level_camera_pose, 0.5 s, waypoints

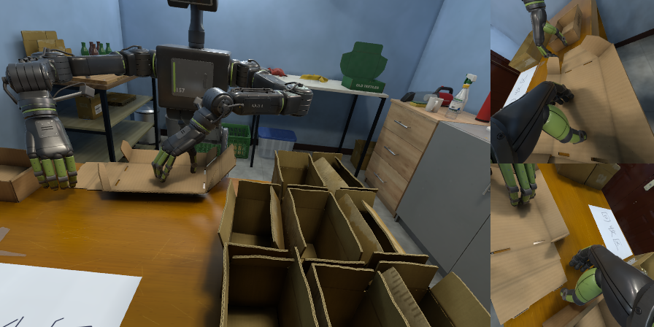R -394 348 520, -10 99 11, 65 15 -74, 50, tips 15 14 124, 21 79 126, 4 79 125, -12 80 122, -27 82 109. L -150 361 609, 0 100 0, 88 0 48, 74, tips 15 -2 124, 21 -91 126, 4 -91 125, -12 -92 122, -27 -93 108. Base. Camera 384, 5 46 89, 99 -11 0
R401587380490599511565515426050t500500500i500500500m500500500r500500500l500500500 L462590402500600500588500548074t500500500i500500500m500500500r500500500l500500500 B500500500

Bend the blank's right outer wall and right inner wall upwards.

R402588380489599511565515425050m500501500l500501500 Lt500499499i500500499m500501500 B499500500
